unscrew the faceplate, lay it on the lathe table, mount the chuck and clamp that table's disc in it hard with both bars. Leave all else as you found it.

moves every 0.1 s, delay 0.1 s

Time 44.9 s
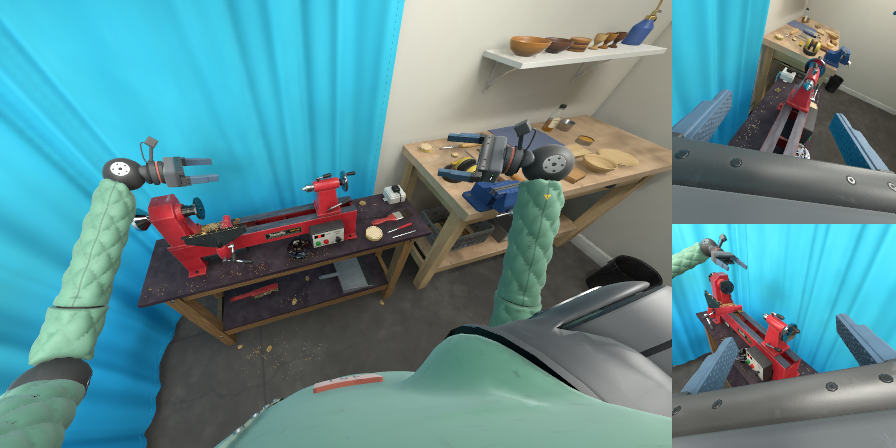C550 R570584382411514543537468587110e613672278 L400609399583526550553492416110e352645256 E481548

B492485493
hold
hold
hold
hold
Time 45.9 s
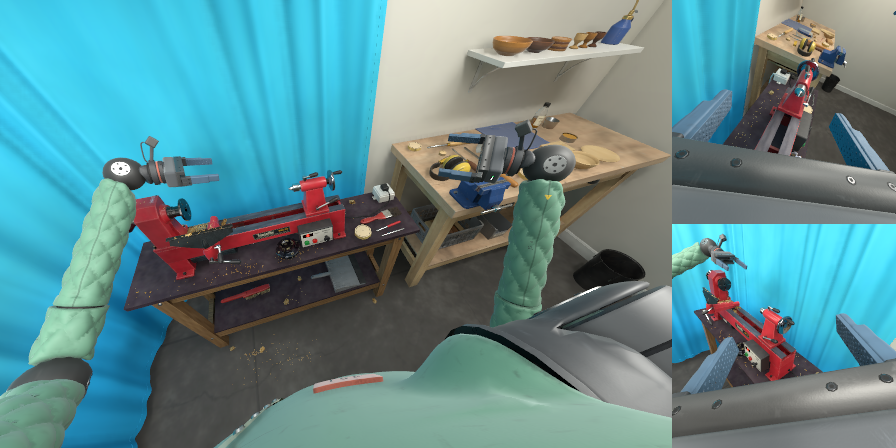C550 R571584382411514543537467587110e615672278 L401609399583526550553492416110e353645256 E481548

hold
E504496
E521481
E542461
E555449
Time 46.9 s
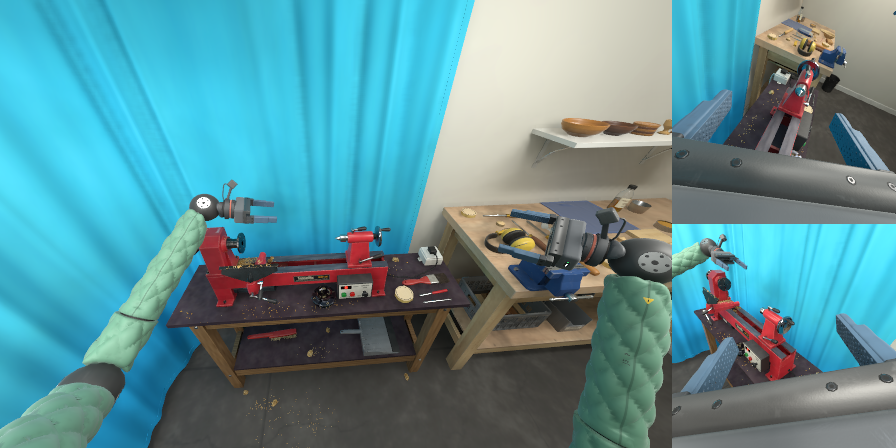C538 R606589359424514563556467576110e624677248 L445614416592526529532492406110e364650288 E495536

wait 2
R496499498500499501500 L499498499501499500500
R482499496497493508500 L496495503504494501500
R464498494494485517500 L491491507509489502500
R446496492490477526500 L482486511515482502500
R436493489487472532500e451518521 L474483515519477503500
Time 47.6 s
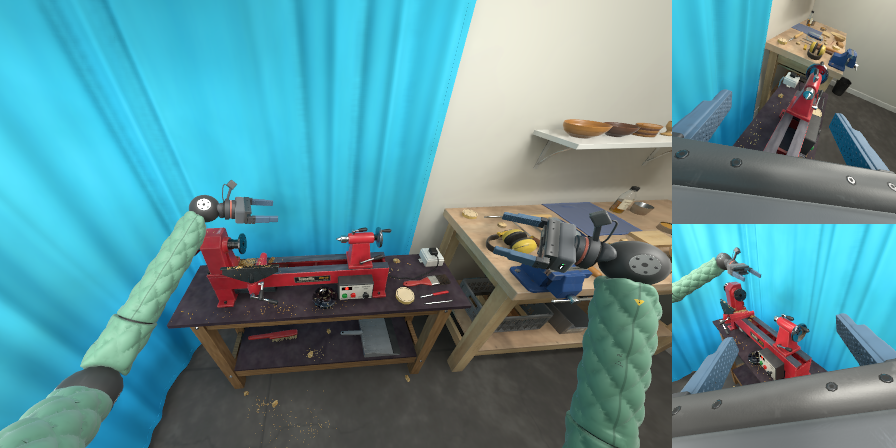C537 R595589357414504550549482585110e615681251 L442612419588525541542501409110e363651284 E495536

R436487487484469537500 L466479516522475505500
R444480488481468538500 L460476515524475506500
R456473493479469537500 L456475513526477508500
R466470499477470535500 L455475511526478510500
R473469506475470533500e447506517 L456474509526479512500
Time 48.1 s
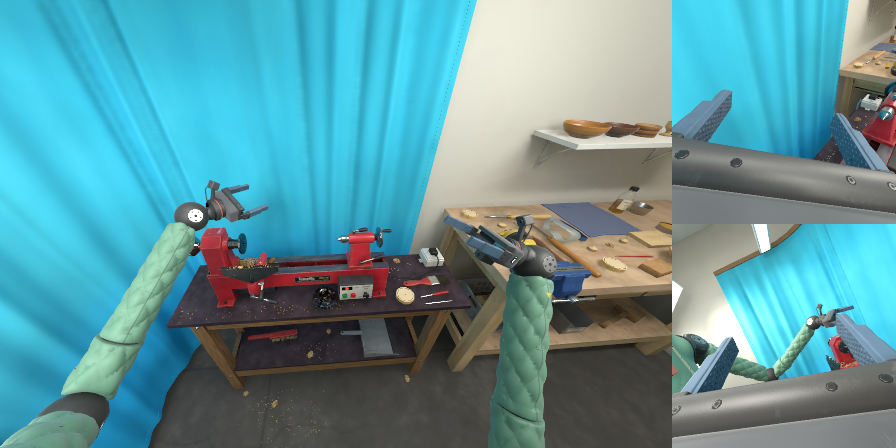C537 R567579353413451506489530595110e586689259 L423601427558506581573541445110e363657273 E495536

R475469513472468532500 L457473508527481514500
R476470522471469529500 L460475507525483516500
R474472531469468528500 L461476505525483518500
R469475538467468525500 L465479503524485518500
R463479543466468522500 L469482501522487518500
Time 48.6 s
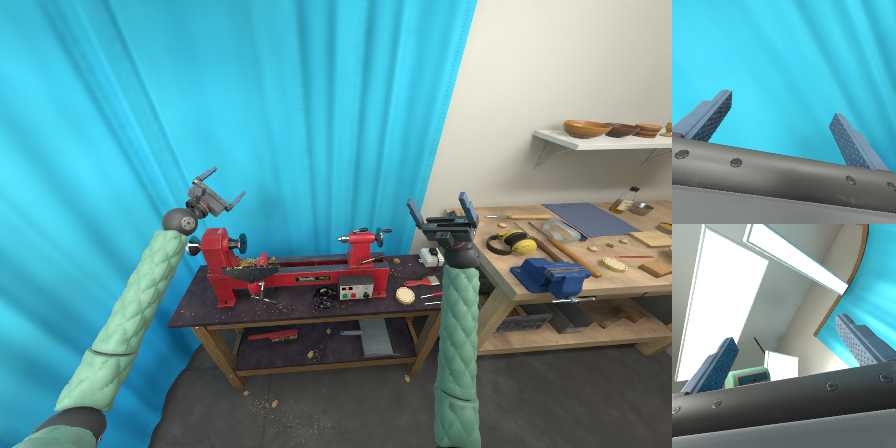C538 R552564364451413504422545543110e565690265 L400588431532477592565576497110e360657269 E495536

R456486546464469518500 L472485499520488518500
R450493548464471514500 L475487498519490518500
R448501546465476510500 L479490497518492519500
R447508544465479506500 L480492495517494520500e460455498
R449515541466483503500 L482494495517495521500e468459501
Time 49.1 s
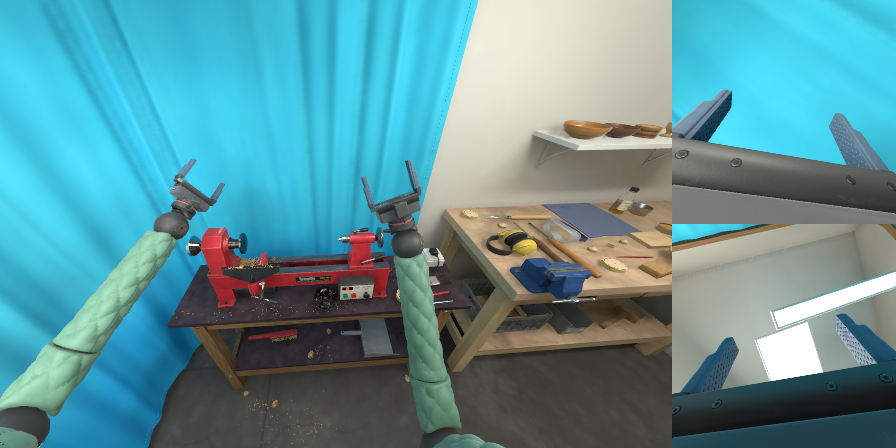C538 R525560389465415540407524471110e573687276 L386582431527454585532587537110e341639265 E495536

R449521540466486500500 L482495495519495523500e473460504
R450527537466489496500 L480497495520494525500e478464506
R451531534466491493500 L479501494520495526500e484470507
R449532531466492490500e546449565 L478504492520496527500e487474508
R444531528466493487500e517453564 L477508490520497527500
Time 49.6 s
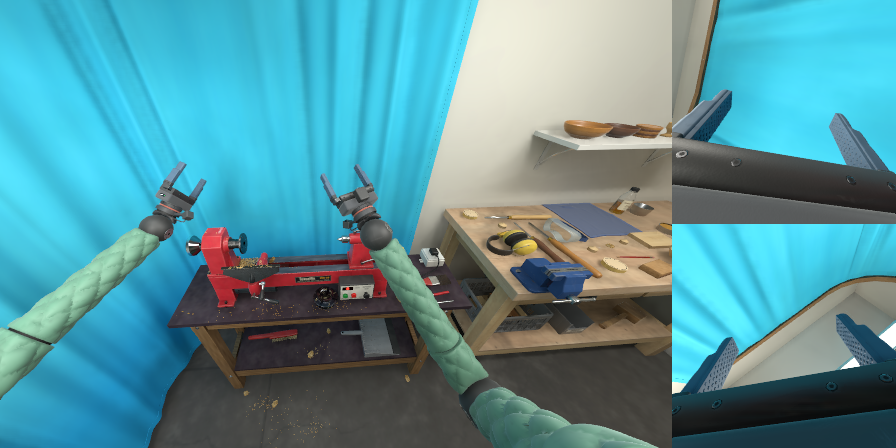C538 R496573410450454573418497442110e601668302 L374582428544443569488573568110e329621265 E495536

R438530523467493483500e488460562 L476512488519499527500
R436527519468494479500e473459562 L476514487517501527500
R437530517469493473500e455460560 L477516485516503526500
R443533516470492467500e438463554 L479517484515505525500
R447532509474486464500e444454554 L482520484513507524500
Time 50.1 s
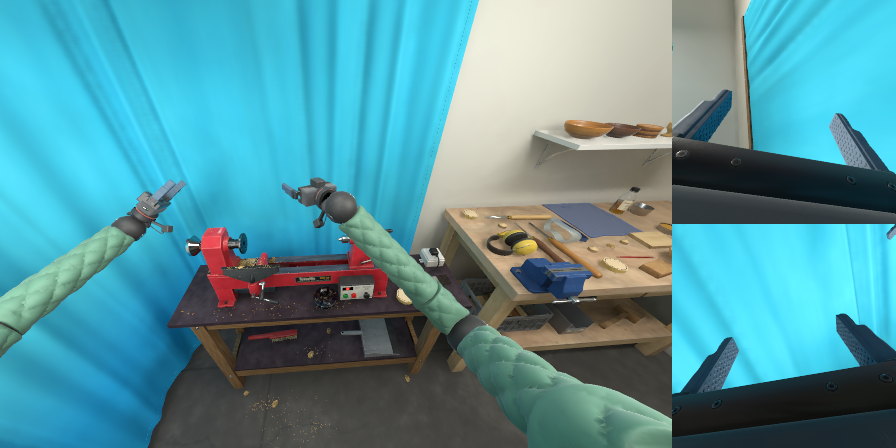C538 R462591421437522575423490437110e583650331 L361591421571451550462534586110e325610266 E495536

R451527502478479465500e457441555 L482519483511509522500
R455521496481472470500e462439548 L485520482509511521500
R453515489482466476500e454444539 L488521481507513521500
R452505483484462486500e448457526 L491521481504515520500
R450497479485460495500 L492520482503517520500
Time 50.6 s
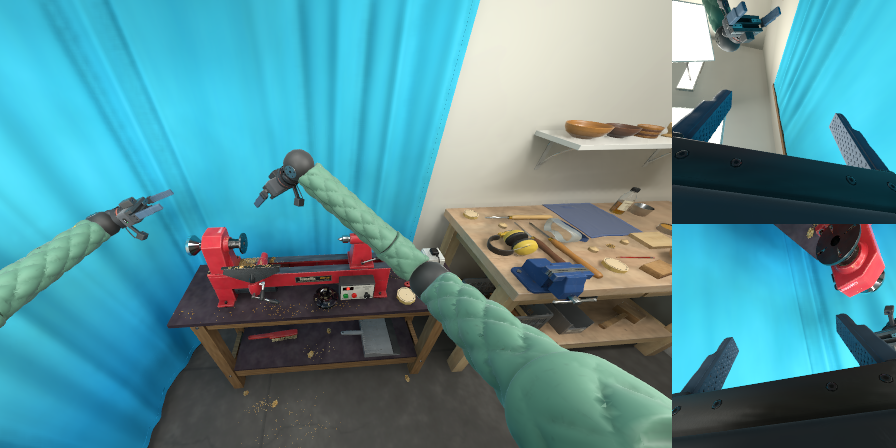C538 R434604419441576525459499409110e561622352 L353603412594478527474504596110e325602272 E495536

R457493481488466502500 L495516485501515516500
R467491484491474505500 L499511489499512512500
R483493490495486504500 L502505493499507507500
R496495495 L503499497500503503500
R502497498500500501500
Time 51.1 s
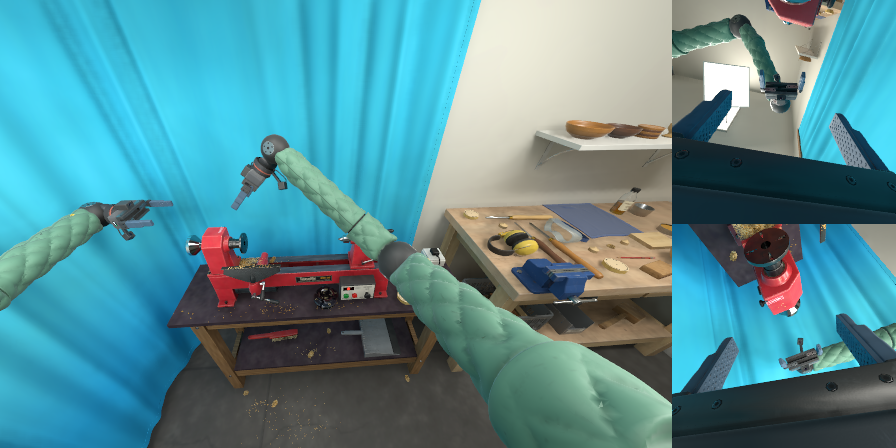C538 R417602412437576483506482402110e546615354 L351611406600500506494500600110e327598278 E495536

hold
hold
hold
L501498499
R502498499 L503497498
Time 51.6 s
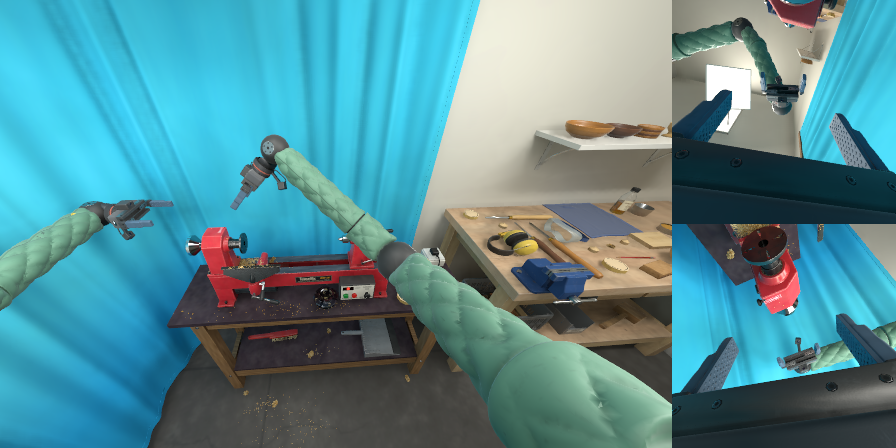C538 R417602412437575483506482402110e545615354 L350611406600500506494500600110e327598279 E495536

hold
L502497498
hold
hold
R501499499 L501500499
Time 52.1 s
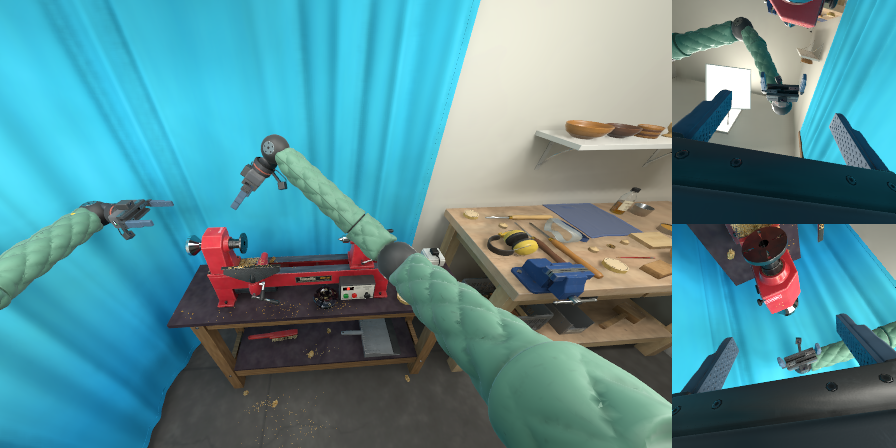C538 R417601412436575483505482402110e545615354 L351610406600500506494500600110e326598279 E495536

R501503498e492501501 L501504499e509509515
R501510498e492509501 L501510498e509516514
R502518499e492515500 L501516498e509523514
R501522499e492518499 L501522499e510525515
R501522499e492518500 L502522499e510524515
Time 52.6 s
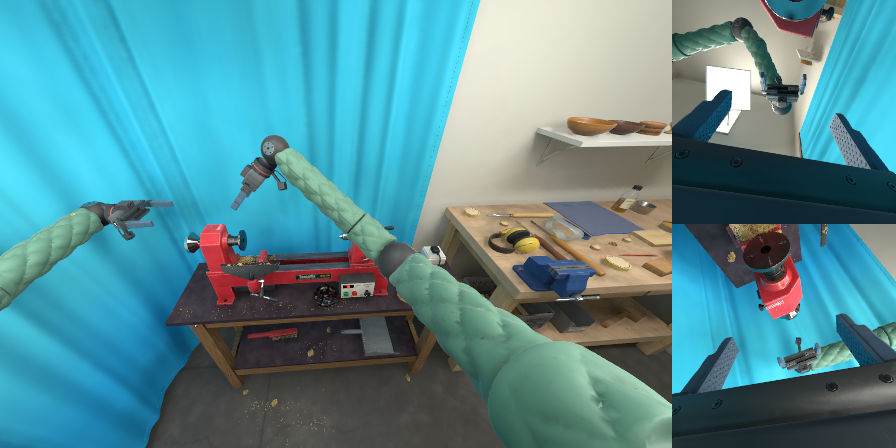C538 R417602412437575483505482402110e545617354 L351611406600500506494500600110e327599279 E495536

R501519499e492517500 L502519499e509524514
R502517499e492516501 L501516498e508523513
R502519498e492517501 L501518498e509524514
R502520498e492517500 L501519498e509525514
R501518499e492516501 L502517499e509524514
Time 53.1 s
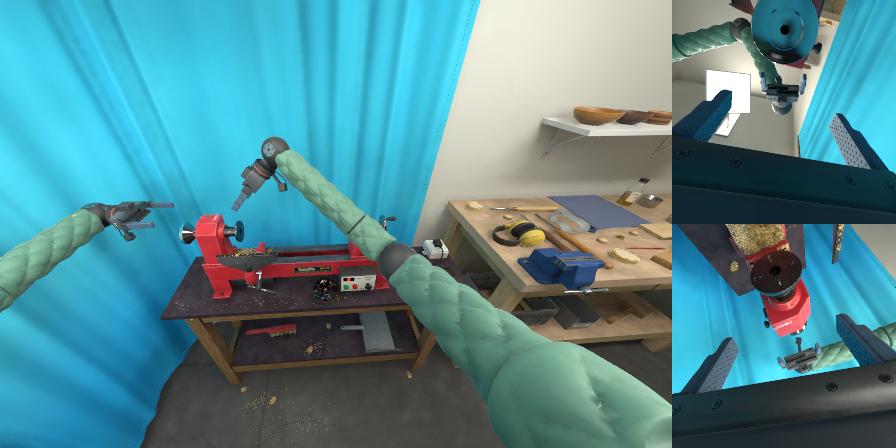C538 R417603412437575483506482402110e545617354 L351612406600500506494500600110e327600279 E495536

R501518499e492516501 L502517499e508524514
R501517499e492516501 L501517499e508524513
R501519499e492518501 L501519498e508525513
R501520499e492519500 L501520498e509526513
R501518498e492517500 L501518499e509525513
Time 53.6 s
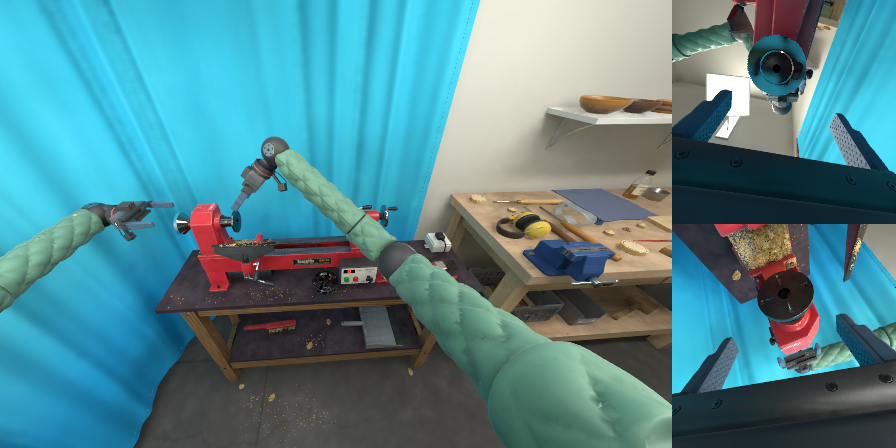C538 R417603412437575483505482402110e545617354 L351612406600500506494500600110e327599279 E495536

R501512498e492514502 L501513499e508522513
R502506499e492508502 L502506498e507516512
hold
hold
R501499498
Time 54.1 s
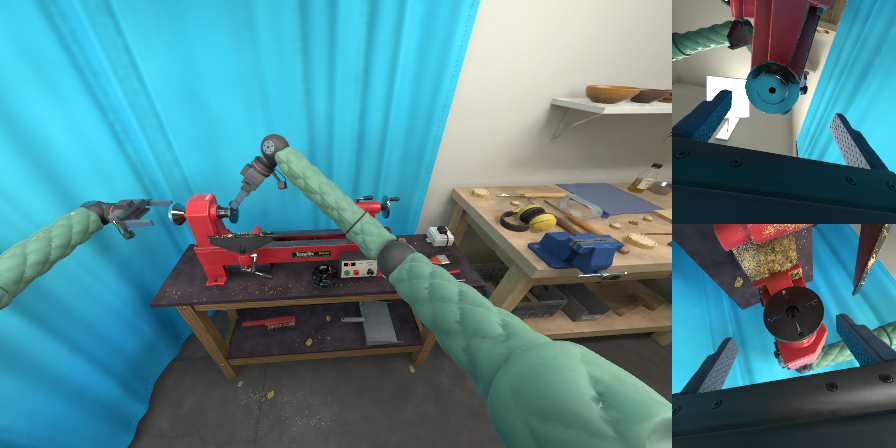C538 R417601412436575483505482402110e545615354 L351610406600500506494500600110e326598279 E495536

L501499499
hold
R499502498500500500497 L504499499500500500497
R495507495 L511498497
R492511492500499500497 L519497496500500500492
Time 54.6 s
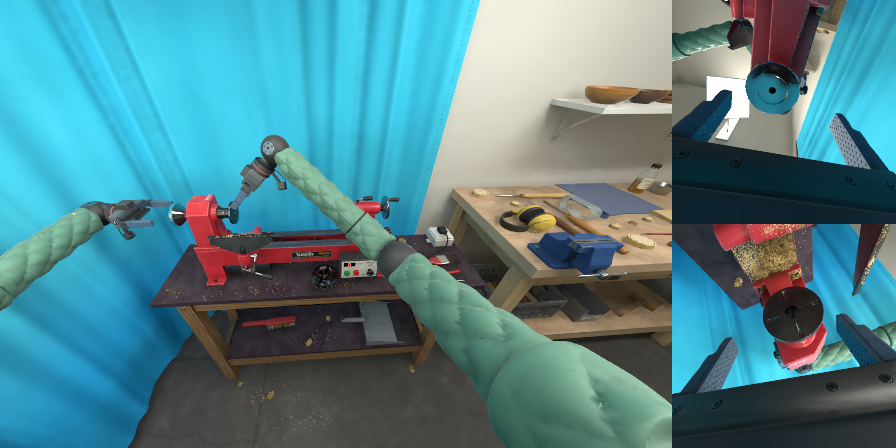C538 R416603412437575483505482402107e544616354 L352611406600500506494500600107e326598279 E495536

R492512491 L526497495
R492512492501500500497 L529497495501500500495
R492512493 L530498495
R492512493500499500497 L527498495500500500497
R492512493 L522498496
